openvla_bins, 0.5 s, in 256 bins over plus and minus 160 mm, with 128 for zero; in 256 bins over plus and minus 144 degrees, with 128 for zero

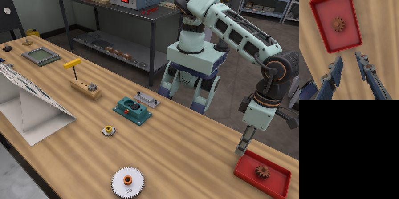R 296 145 617, -3 78 62, -61 48 -63, 34. Base. Camera 596, 3 -78 -63

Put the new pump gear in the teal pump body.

38 80 164 128 128 128 63 128 128 128
